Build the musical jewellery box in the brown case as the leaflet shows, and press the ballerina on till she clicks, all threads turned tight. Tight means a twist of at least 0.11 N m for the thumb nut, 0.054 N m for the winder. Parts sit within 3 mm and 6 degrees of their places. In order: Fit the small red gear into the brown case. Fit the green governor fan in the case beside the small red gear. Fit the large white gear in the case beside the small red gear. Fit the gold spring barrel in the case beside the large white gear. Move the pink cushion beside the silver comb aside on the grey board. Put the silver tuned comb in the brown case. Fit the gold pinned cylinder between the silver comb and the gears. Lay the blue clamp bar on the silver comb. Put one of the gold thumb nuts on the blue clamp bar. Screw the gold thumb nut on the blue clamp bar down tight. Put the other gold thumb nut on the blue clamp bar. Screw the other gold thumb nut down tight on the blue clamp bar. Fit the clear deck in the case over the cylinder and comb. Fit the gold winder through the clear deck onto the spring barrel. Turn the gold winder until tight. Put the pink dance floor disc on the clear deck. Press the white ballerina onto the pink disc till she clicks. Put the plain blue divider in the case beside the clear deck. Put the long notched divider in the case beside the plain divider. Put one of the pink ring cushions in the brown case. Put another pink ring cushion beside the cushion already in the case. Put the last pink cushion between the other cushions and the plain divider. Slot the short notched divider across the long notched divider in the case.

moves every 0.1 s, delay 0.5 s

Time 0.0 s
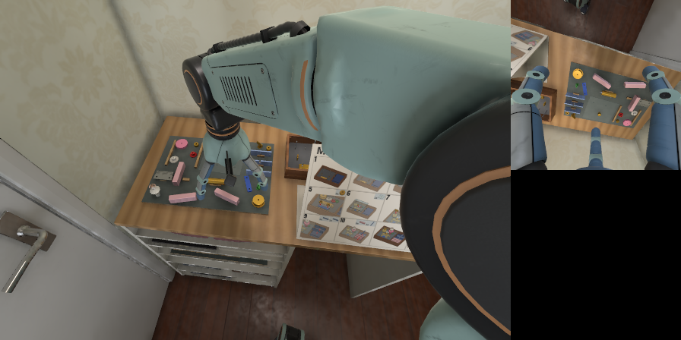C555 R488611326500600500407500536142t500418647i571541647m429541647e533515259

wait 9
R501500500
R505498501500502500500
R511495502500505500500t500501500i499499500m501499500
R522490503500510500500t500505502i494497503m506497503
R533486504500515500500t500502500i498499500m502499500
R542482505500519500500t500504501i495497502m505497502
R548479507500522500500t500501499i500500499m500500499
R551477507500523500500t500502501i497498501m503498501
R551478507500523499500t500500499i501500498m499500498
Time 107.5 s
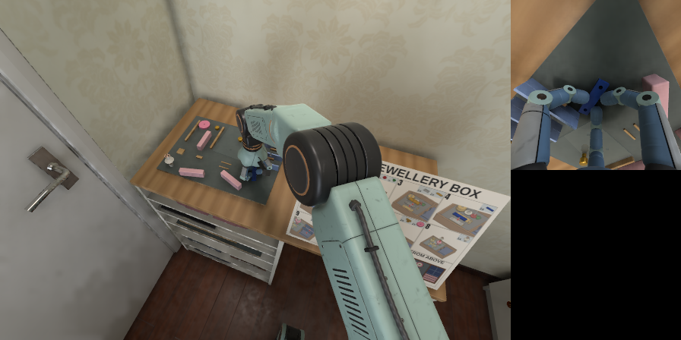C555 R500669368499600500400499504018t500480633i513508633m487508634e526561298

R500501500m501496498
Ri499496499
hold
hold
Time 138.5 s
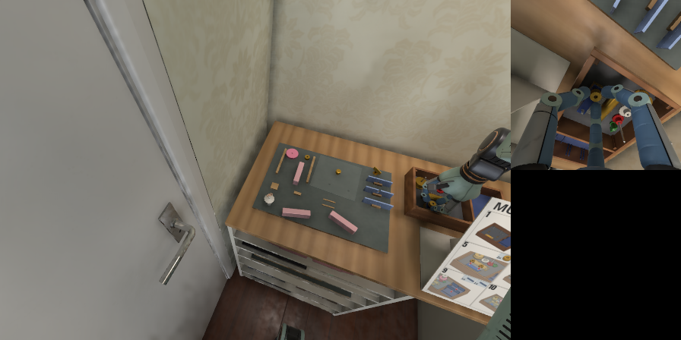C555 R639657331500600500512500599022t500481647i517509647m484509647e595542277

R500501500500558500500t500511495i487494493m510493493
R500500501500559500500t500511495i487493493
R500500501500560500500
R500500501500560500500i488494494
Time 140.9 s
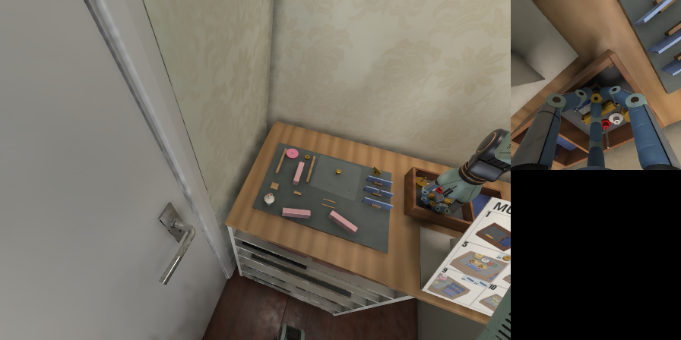C555 R639658331500600500509500600015t500485647i514508647m487508647e595542278

R501500500501556500500i488495494
R501500500501535500500
R501500500500509500500t500507497i491496496m508495496
R500499500500478500500t500502499i497499499m503498499
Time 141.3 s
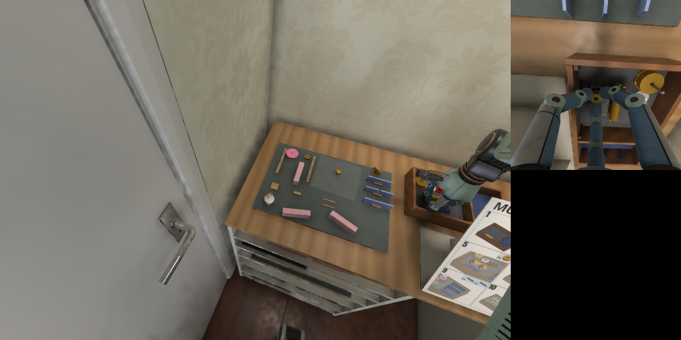C555 R638658331500600499581500558013t500486647i513507647m488508647e595542278

R500497500500453500500t500499500i501500500m499501500
R501497500500442500500t500497500i503501500m498502500
R500497500500441500500t500496499i504501499m497502499
R500498500500440500500
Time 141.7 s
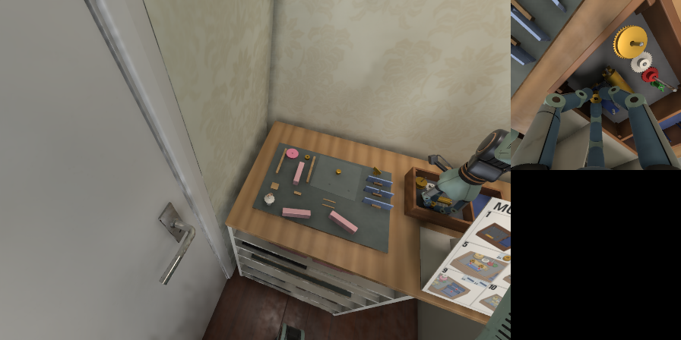C555 R639658331500600500599500489013t500486647i513506646m488507646e595542278

R500500500500440500500t500498500i502501500
R500502500500440500500
R500503500500445500500t500504500i496499500m503498500
R500503500500466500500t500505500
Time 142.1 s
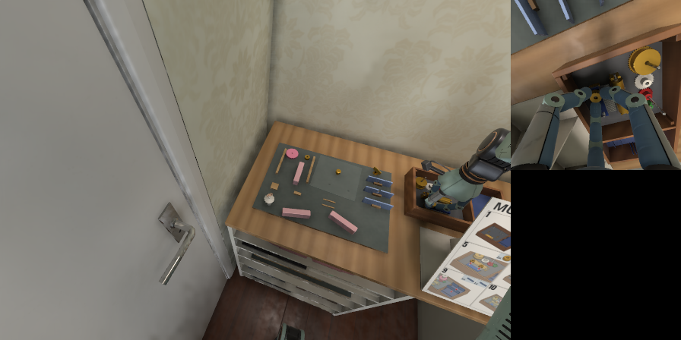C555 R639657331500600500585500553018t500483647i515508647m486508647e595542277

R500502500500494500500t500505500i496498500m504498500
R500501500500524500500i498499500m504498500
R500501500500545500500t500499500i500501500m504498500
R500501500500555500500t500503499i496499499m502498499
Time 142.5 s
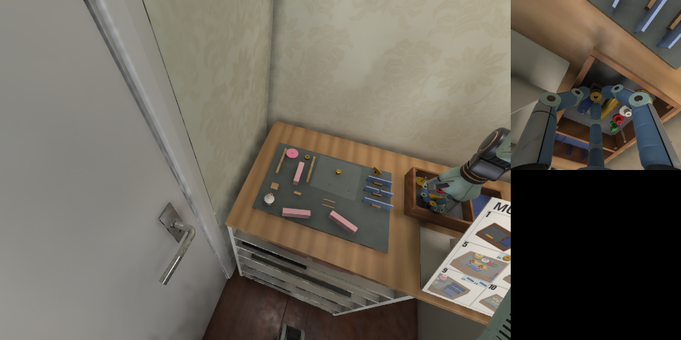C555 R639657331500600500513500599023t500481647i517509646m483509646e595542277

R500500500500558500500t500507497i492496496m505496496
R500500500500559500500t500511495i488493494m508493494
R500500500500560500500m509493494
R500500500500560500500
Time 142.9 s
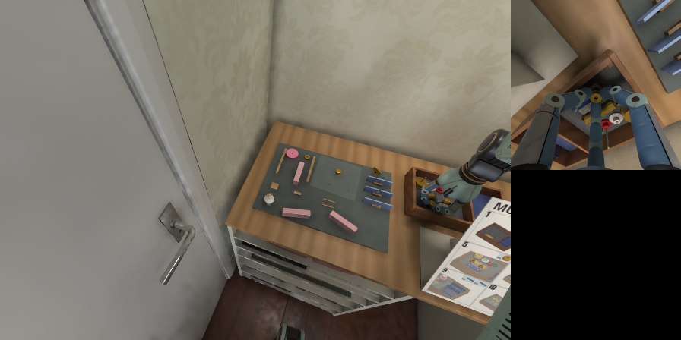C555 R639658331500600500509500600016t500484647i514508647m487508647e595542278

R500499500500555500500i490494495m508493495
R500499500500535500500
R500499500500512500500
hold
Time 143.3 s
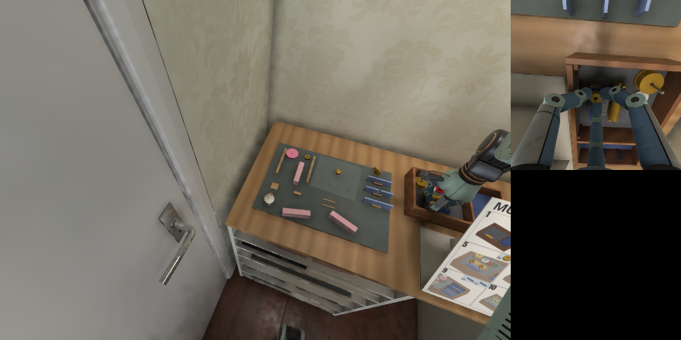C555 R639658331500600500581500559014t500485647i513507646m488508646e595542278

hold
hold
hold
hold
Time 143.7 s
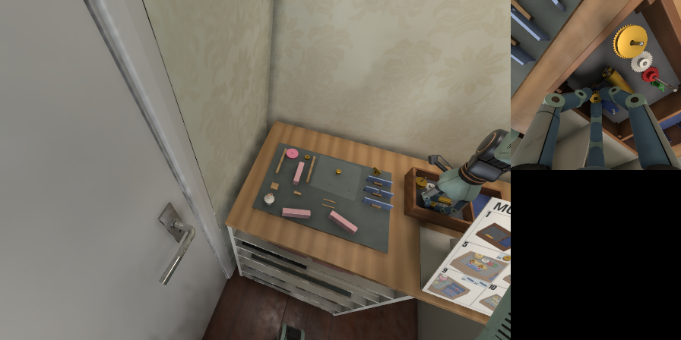C555 R639658331500600499599500489013t500485647i513507646m488508646e595543278

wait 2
Rm508492495
R500498501500496500500t500507497i493495496m506494497
R500497501500476500500t500502499i498498499m502498499
R500497500500454500500t500499500i501500500m500501500
R500496500500443500500t500497500i503501500m498502499
R500496500500441500500t500497500i504501500m498503500
R500499500500440500500m498502500
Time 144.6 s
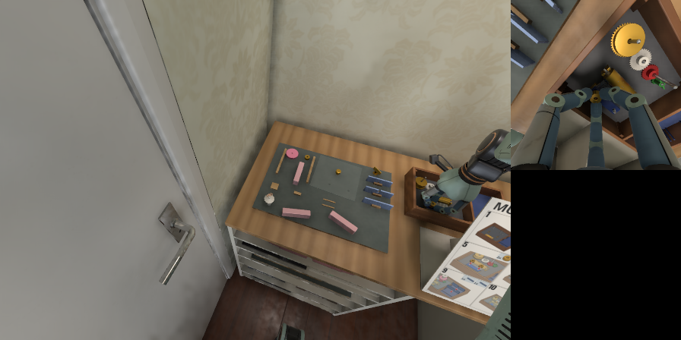C555 R639658331500600500599500488013t500485647i513507646m488507646e595543278

R500501500500441500500i502501500
R500502500500441500500
R500503500500445500500t500506499i496498500m504497500
R500503500500467500500m504497500
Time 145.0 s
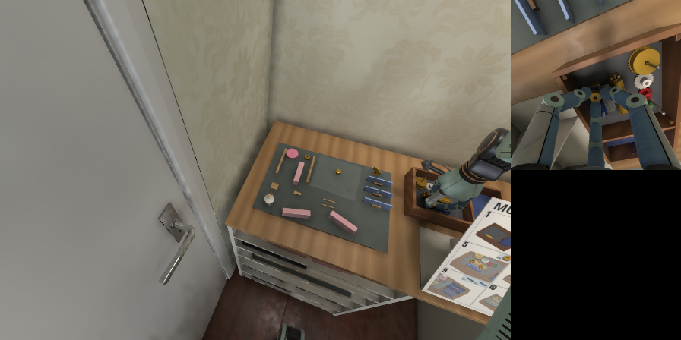C555 R639657331500600500590500543017t500483647i514508647m486508646e595542277

R500502500500495500500t500506500i496498500
R500501500500523500500t500500499i499500500m504497500
R500501500500544500500t500504498i496497498m504498498
R500501500500556500500t500507496i491495495m507495495
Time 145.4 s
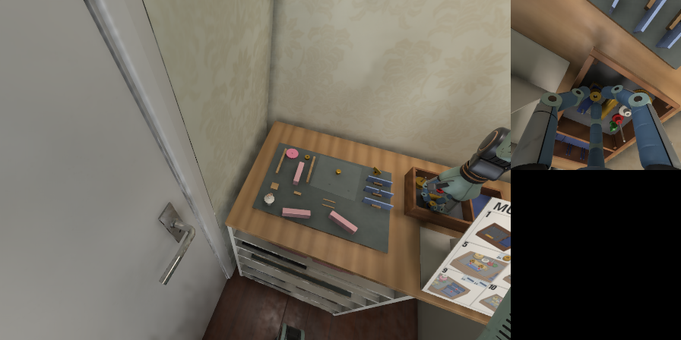C555 R639657331500600500523500597022t500481647i516509646m484510646e595542277

R499501500500560500500t500510495i488494493m510493493
R499500500500559500500
R500500500500560500500t500509496
R500500500500560500500i490495495
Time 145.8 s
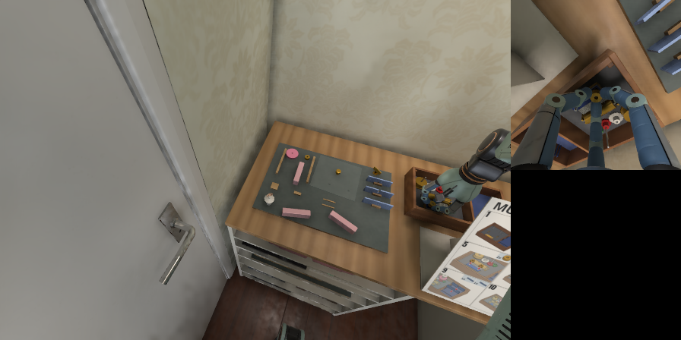C555 R639658331500600500509500600015t500484647i514508647m487508647e595542278

R500499500500555500500m509492494
R500500500500535500500
R500500500500509500500t500506497i492496496m507494496
R500498500500477500500t500502499i497499499m503498499
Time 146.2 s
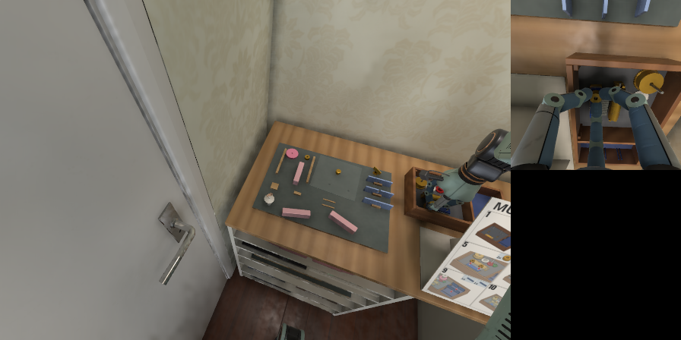C555 R638658331500600500581500559013t500485646i513507646m488508646e595542278

R500497500500453500500t500499500i501500500m499501500
R500496500500442500500t500497500i503501500m498502500
R500496500500440500500
R500499500500441500500
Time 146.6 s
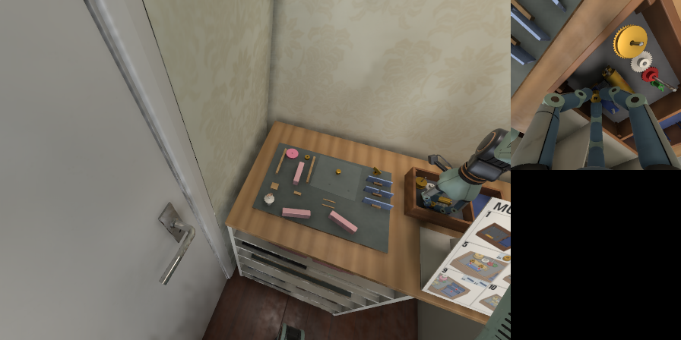C555 R638658331500600499599500489013t500485646i513507646m488508646e595543278

R500501501500440500500t500499500i502501500m498501500
R500502500500439500500t500499500
R500502500500444500500t500504500i497498500m503497500
R500502500499467500500m503497500
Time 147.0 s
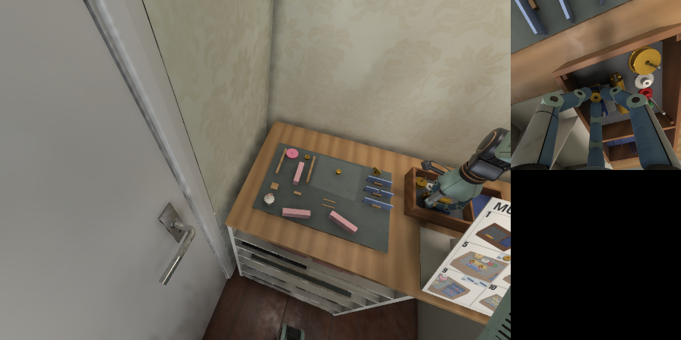C555 R639657331500600499590500543017t500484646i514509646m486508646e595542277

R500502500499495500500t500504500m504498500
R500502500500523500500t500499500i499499500m500501500
R500501500500545500500t500503498i497498498m504498498
R500501500500556500500t500507497i492496496m508494496
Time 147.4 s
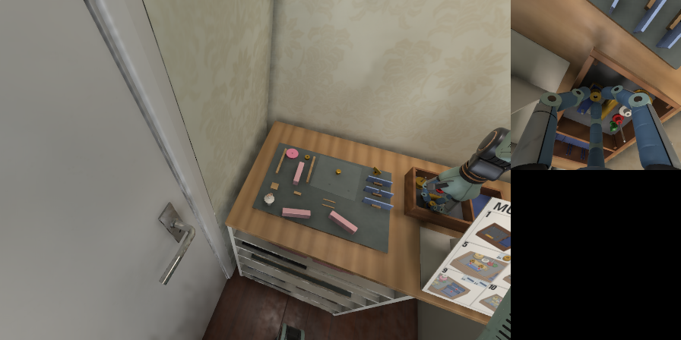C555 R638657331500600500512500599021t500482646i516510646m485509646e595542277

R500500500501559500500t500509496i489495494m511492494
R500500500501559500500m509492494
R500500500500560500500i490496495
R500500500500560500500
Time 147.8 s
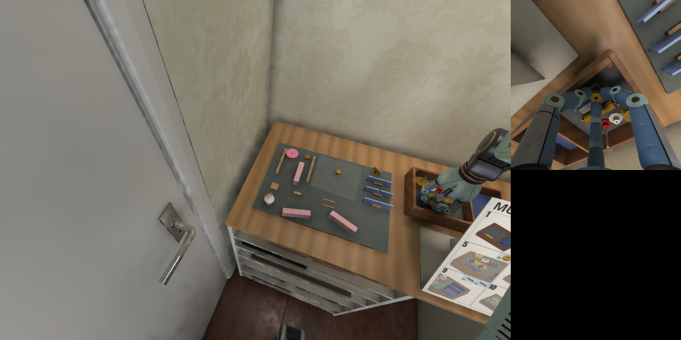C555 R639658331500600499509500600016t500484647i514508647m487508647e595542278

R500500500500555500500
R500500500500535500500
R500500500500509500500t500506497i493497497m507494496
R500498500500477500500t500502499i498499499m502498499
